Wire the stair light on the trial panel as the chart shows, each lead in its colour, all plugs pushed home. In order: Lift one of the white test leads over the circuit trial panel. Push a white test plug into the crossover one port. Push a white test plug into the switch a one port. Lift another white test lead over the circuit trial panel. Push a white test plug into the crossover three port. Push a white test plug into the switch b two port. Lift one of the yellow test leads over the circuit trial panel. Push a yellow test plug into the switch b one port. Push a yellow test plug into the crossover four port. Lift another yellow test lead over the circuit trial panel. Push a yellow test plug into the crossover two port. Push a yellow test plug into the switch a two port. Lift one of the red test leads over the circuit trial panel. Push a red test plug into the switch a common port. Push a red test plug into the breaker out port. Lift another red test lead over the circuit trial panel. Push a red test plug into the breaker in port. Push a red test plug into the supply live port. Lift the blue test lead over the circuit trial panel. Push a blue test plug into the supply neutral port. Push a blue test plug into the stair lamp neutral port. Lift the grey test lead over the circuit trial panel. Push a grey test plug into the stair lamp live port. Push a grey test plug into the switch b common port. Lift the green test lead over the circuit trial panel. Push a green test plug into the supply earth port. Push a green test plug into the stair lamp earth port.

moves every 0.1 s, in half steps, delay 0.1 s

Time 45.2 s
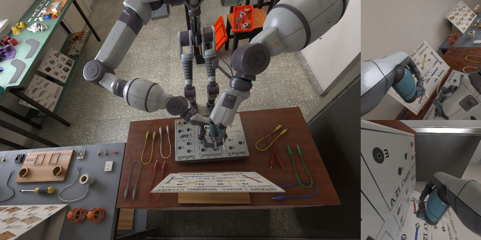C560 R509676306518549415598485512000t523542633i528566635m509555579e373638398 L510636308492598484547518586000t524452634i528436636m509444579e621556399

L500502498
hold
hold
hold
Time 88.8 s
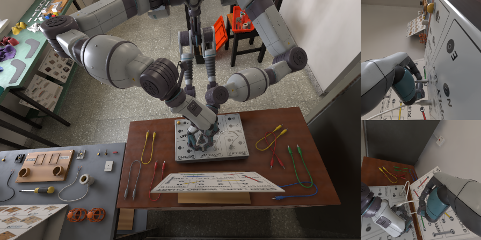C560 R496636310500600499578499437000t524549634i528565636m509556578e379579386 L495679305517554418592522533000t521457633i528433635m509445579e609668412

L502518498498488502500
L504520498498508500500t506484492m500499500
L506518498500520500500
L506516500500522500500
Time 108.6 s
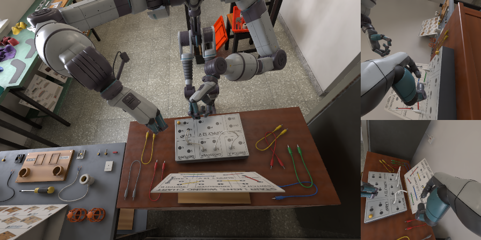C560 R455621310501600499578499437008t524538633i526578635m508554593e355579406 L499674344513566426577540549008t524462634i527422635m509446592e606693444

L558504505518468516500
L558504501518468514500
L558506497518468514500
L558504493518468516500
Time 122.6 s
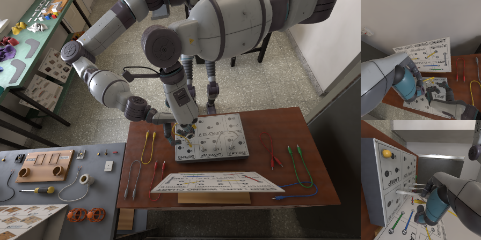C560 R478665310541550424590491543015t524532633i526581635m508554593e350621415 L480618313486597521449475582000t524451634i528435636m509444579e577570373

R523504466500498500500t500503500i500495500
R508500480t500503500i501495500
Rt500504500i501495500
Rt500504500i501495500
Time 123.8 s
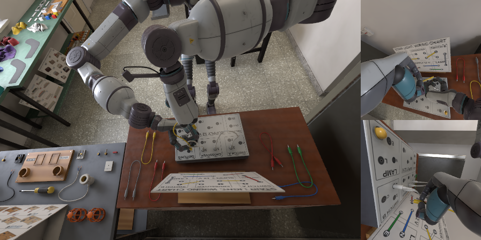C560 R483666304542550425589491544000t524542634i527567636m508554592e357625408 L480618313486597521449475582000t524451634i528435636m509444579e577570373

R500500500i501493496m500500496
Rt501507497m501500496
Rt501508497i502492496m501500496
Rm500500497
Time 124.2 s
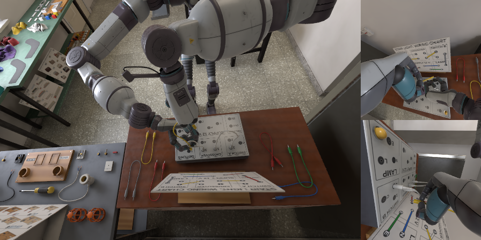C560 R483666304542550425589491544000t524542634i527567636m509554587e357625408 L480618313486597521449475582000t524451634i528435636m509444579e577570373

Rt500502500i500500498m499500500
Rt500492500i498514499m500500505
Rt500484500i497521499m500500507
Rt500483500m500500506
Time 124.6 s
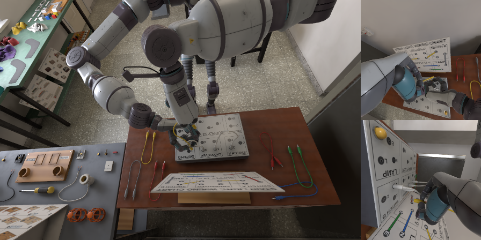C560 R483666304542550425589491544005t524539634i527575635m509554588e357625408 L480618313486597521449475582000t524451634i528435636m509444579e577570373

Ri498517499
Rt500496499i498513499
hold
hold
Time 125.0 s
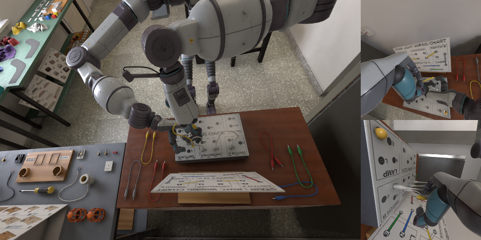C560 R482666304542550425589491544029t524525633i524596634m508554593e357625408 L480618313486597521449475582000t524451634i528435636m509444579e577570373

hold
R500498500i500499500
Ri500498500
R500498502i500497501
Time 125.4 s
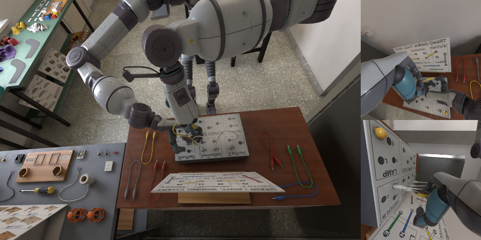C560 R482666304542550425589491544030t524525633i524597634m508554593e357625408 L480618313486597521449475582000t524451634i528435636m509444579e577570373

R494502514i500497501
R483502526i500497501
R471498535500504500500e469482531
R463490541500506500500i500498500
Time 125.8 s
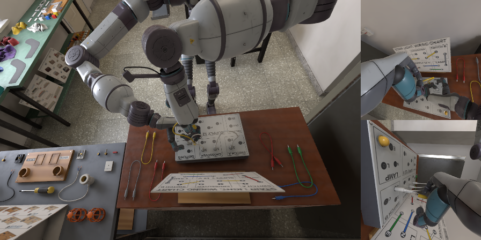C560 R480666308542550424589491544028t524525633i524593635m508554593e355624411 L480618313486597521449475582000t524451634i528435636m509444579e577570373

R455484539500510502500
R453482537502510504500
R453480533502510504500
R451482533502512502500e465456545
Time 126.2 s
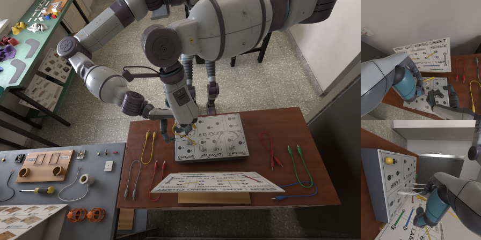C560 R471663315536551422592493538028t524525633i524592635m508554593e347617419 L480618313486597521449475582000t524451634i528435636m509444579e577570373

R451482535502512502500e465456547
R453480533502510502500e469458545
R463486527502508502500e477468536
R474488515500506502500e485480526
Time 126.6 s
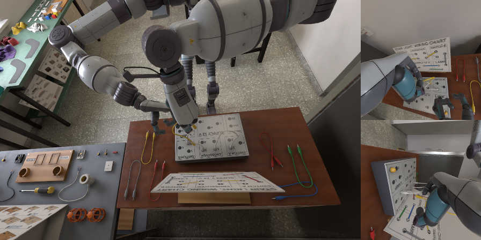C560 R461659322529552420595494530028t524525633i524592635m508554593e340609429 L480618313486597521449475582000t524451634i528435636m509444579e577570373

R488496510
hold
hold
hold
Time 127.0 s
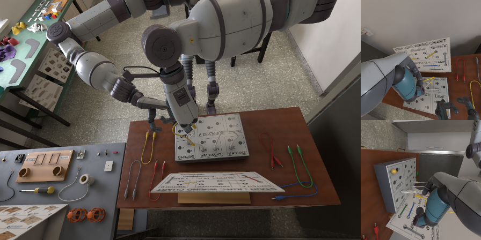C560 R458658324527553419596494528028t524525633i524592635m508554593e337606432 L480618313486597521449475582000t524451634i528435636m509444579e577570373

hold
R500500500
R504502498t500501500i500498500
R518506490502504500500t500505500i501495500
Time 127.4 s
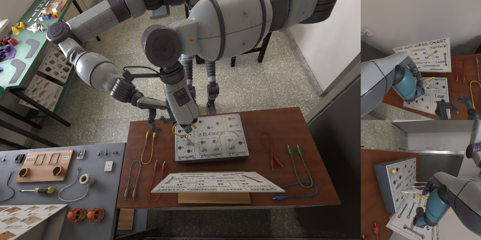C560 R458658324527553419596494528028t524525633i524592635m508554593e337606432 L480618313486597521449475582000t524451634i528435636m509444579e577570373

R532510481502508498500i501495500
R543510475502510496500t500504500i501495500
R547514477502508496500t500503500i500495500
R549512477502508496500i500495500e527528459
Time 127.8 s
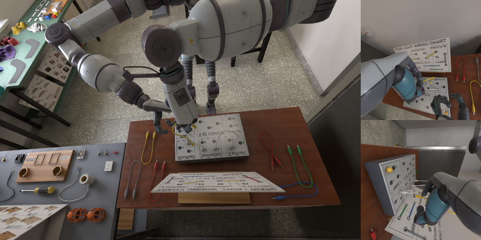C560 R465660320524553419597492523019t524530633i526585635m508554593e341604425 L480618313486597521449475582000t524451634i528435636m509444579e577570373

R555514473502510496500t500502500i501495500e531570463
R563518467502514496500t500503500i501495500e541594461
R565518459502514494500t500503500i501495500e549594457
R561516451502514494500t500504500i500495500
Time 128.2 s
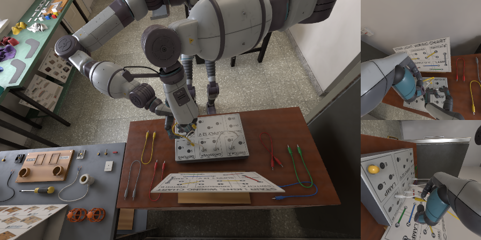C560 R477664314519555418598489516013t524533633i526579635m508554593e348614416 L480618313486597521449475582000t524451634i528435636m509444579e577570373

R543512453t500504500i500495500
R521502458i500495500
R503498474t500503500i501495500
Rt500503500i501496501
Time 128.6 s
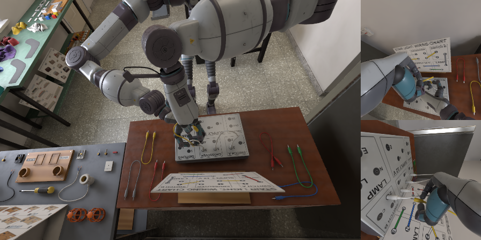C560 R485666305516555418599487511005t525537633i527572635m508554593e357624408 L480618313486597521449475582000t524451634i528435636m509444579e577570373

Rt499504500i500496501
Rt499505500i500496500
Rt500505500i501495499
Rt501502499i501498499
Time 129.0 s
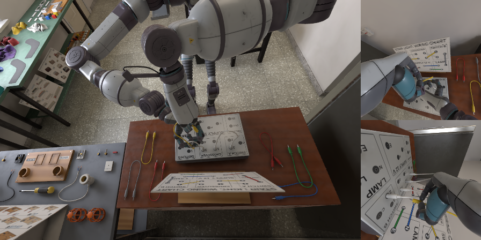C560 R484665305516555418599487511000t524542634i527567636m508554593e357624408 L480618313486597521449475582000t524451634i528435636m509444579e577570373

Rt501505498i501495498m500500498
Rt501506497i501494497m500500497
Rm500500496
Rt501507497i501493497m500500497
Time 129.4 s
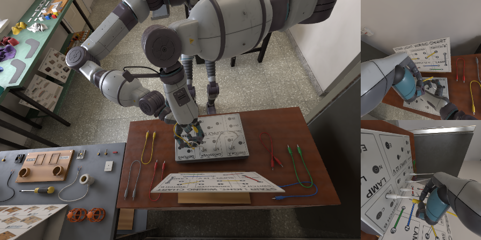C560 R484665305516555418599487511000t524542634i528567636m508554590e357624408 L480618313486597521449475582000t524451634i528435636m509444579e577570373

Rt501508497i501492496m500500497
Rt501509496m500500497
Rt501510496i501491495
hold
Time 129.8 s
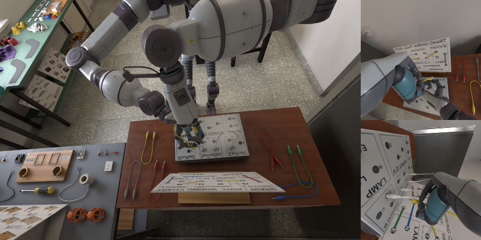C560 R484665304516555418599487511000t524542634i528566636m509554586e357624408 L480618313486597521449475582000t524451634i528435636m509444579e577570373

Rt501511495i502490494m500500499
Rm500501499
Rt501507496i501496496m500501500
Rt501496500i499510499m500500503
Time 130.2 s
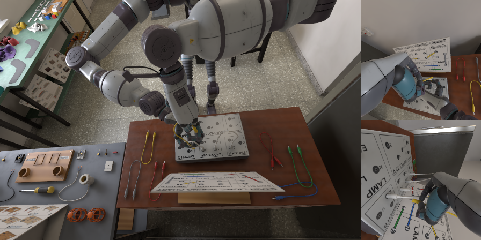C560 R484665305516555418599487511000t524542634i528567636m509555585e357624408 L480618313486597521449475582000t524451634i528435636m509444579e577570373

Rt500487499i497521500m500500503
Rt500483501i498519500m500500503
Rt500487500i498520499m500500503
Rt500494500i498515499m500500505
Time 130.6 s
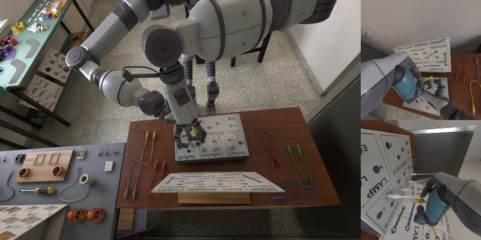C560 R484665305516555418599487511021t524528634i526585635m509555588e357624408 L480618313486597521449475582000t524451634i528435636m509444579e577570373

Ri498512499
Ri499507500
Ri499503500
Ri500500501
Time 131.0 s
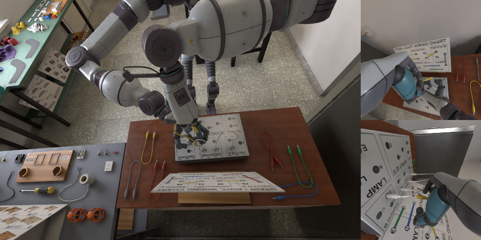C560 R484665305517555418599487511031t524525634i524598634m509555593e357624408 L480618313486597521449475582000t524451634i528435636m509444579e577570373

Ri500499501
Ri500497501
R498500512i500497501
R493500528i500497501
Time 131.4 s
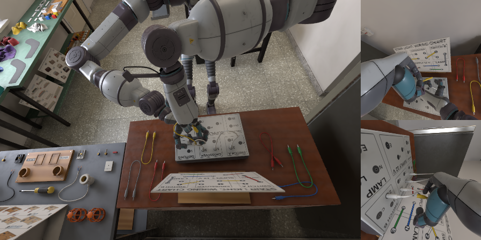C560 R484665305517555418599487511030t524525634i524596635m509555593e357624408 L480618313486597521449475582000t524451634i528435636m509444579e577570373

R479498540500498500500i500497501
R465492543500494502500
R451486539498492504500i501498500
R445486535498490504500i500499499
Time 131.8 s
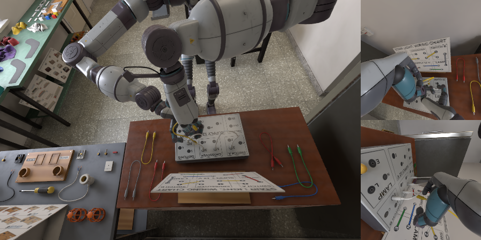C560 R479664313518555418598488514028t524525634i524592636m509555593e352622413 L480618313486597521449475582000t524451634i528435636m509444579e577570373

R445488531498488504500
R443484527498488504500e465424537
R447484527500488504500e469456543
R449486527500488504500e471488549
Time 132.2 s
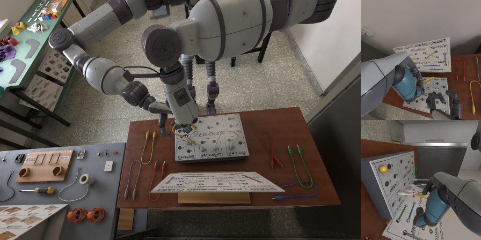C560 R468661319523553418597491521028t524525634i525592635m509555593e344608421 L480618313486597521449475582000t524451634i528435636m509444579e577570373

R455488525500490504500e475506547
R464490519500492504500e479508540
R476492511
R490496504
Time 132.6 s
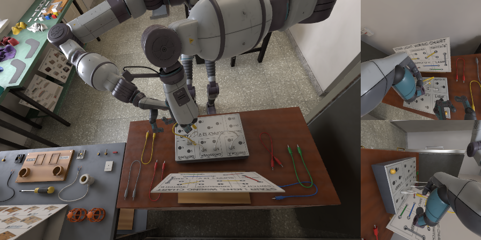C560 R459659324526553420596494528028t524525634i525592635m509555593e338607431 L480618313486597521449475582000t524451634i528435636m509444579e577570373

R498498500500498500500
hold
hold
hold
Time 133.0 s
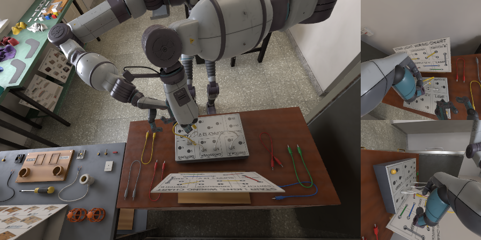C560 R459658324527553420596494529028t524525634i525592635m509555593e338608432 L480618313486597521449475582000t524451634i528435636m509444579e577570373

R518504492500502498500t500504499i500497500
R536510483500502494500t500506499i501495500
R557516471500500492500t500505500
R567520465502500490500t500503500i501495500e537520439
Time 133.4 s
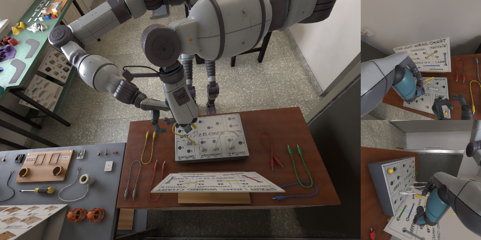C560 R463659322528553420596492528022t524529633i525588635m509555593e339609429 L480618313486597521449475582000t524451634i528435636m509444579e577570373

R575518464502500488500i500495500e541518435
R573516464502500488500t500502500i500495500e543524439
R569516460500500490500t500502500i501495500e547534443
R563514457500500490500t500503500i501495500e545534449
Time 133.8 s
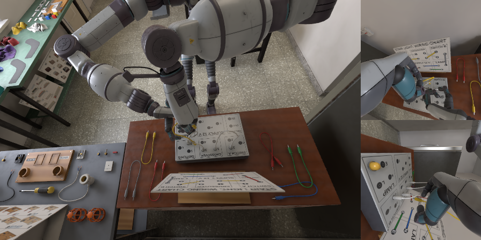C560 R479663314532552421595484528016t524532633i526582635m509555593e348613416 L480618313486597521449475582000t524451634i528435636m509444579e577570373

R543510459t500503500i501495500
R523504462t500503500i500496500
R506498478t500503500i500496501
R502500494t500503500i500496501
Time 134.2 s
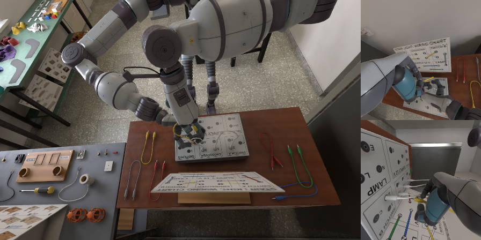C560 R487665306534551421594480528009t525536633i527575635m509555593e356619408 L480618313486597521449475582000t524451634i528435636m509444579e577570373

Rt499504500i500496501
Rt500504500i501495500
Rt500504500i501495500
Rt500505500i501495500
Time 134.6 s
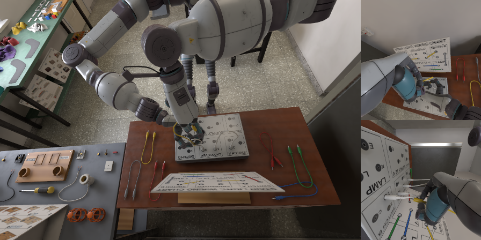C560 R487665306534551421594480528002t524540633i527570636m509555593e356620407 L480618313486597521449475582000t524451634i528435636m509444579e577570373

Rt500504498i500496498m500500499
Rt501511495i501490494m500500496
Rt502517491i503484490
Rt502518491i503484490m500500496
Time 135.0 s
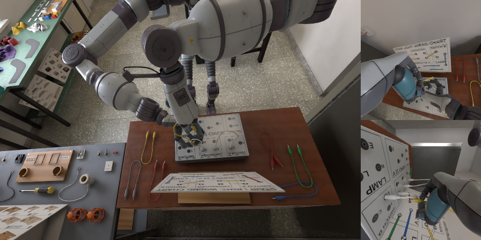C560 R487665306534551421594480528000t524542633i527568635m509555590e356620407 L480618313486597521449475582000t524451634i528435636m509444579e577570373

Rt503517492m500500496
Rm500500496
Rm500500496
Ri501484490m500500496
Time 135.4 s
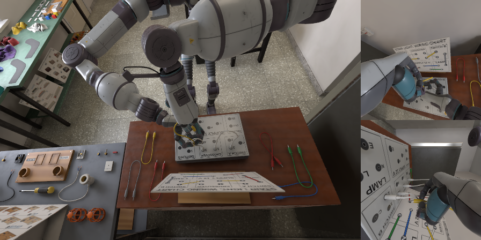C560 R487665306534551421594480528000t523543632i530568635m509555585e356620407 L480618313486597521449475582000t524451634i528435636m509444579e577570373

hold
Rm500500496
hold
hold
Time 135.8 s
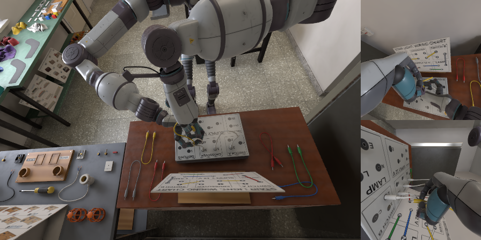C560 R487665306534551421594480528000t523543632i529568635m509555581e356620407 L480618313486597521449475582000t524451634i528435636m509444579e577570373

Rm500501498
hold
R496502500 L496504498
R480514500498500496500e494538522 L484530496
R462528497496500494500e489572542 L468558493
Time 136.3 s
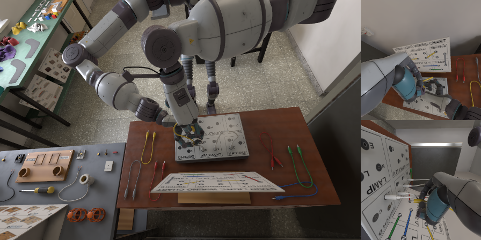C560 R486665306534551421594480528000t523543632i529568635m509556578e356620408 L479619313486597521449475582000t524451634i528435636m509444578e577570373

R458546497496500494500e493588548 L456578491
R468554497496500494500e501580540 L452582489
R484544500e503556526 L468560493
R496522500 L488528498
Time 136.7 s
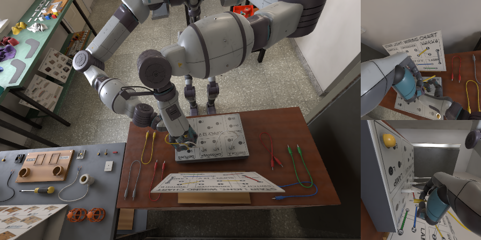C560 R479674305536548420593477529000t523543632i529568635m509556578e355635416 L471634311486597522449474582000t524451634i528435636m509444579e570577371

hold
hold
hold
hold
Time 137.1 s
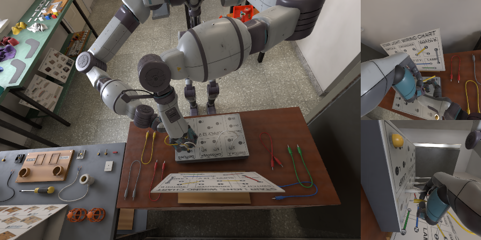C560 R479675305536547420593477529000t523543632i529568635m509556578e355639417 L471636311486597521449475582000t524451634i528435636m509444579e569579370

L498502498
L498502498
L498500500
hold
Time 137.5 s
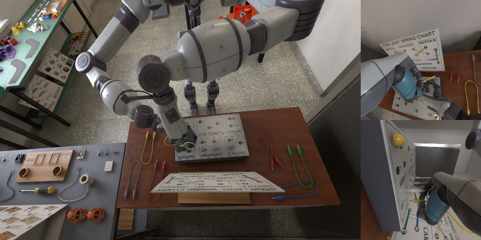C560 R479675305536547420593477528000t523543632i529568635m509556578e355638417 L470636310486597521449475582000t524451634i528435636m509444579e569579370

hold
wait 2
R498504500
R498506502
R498510502
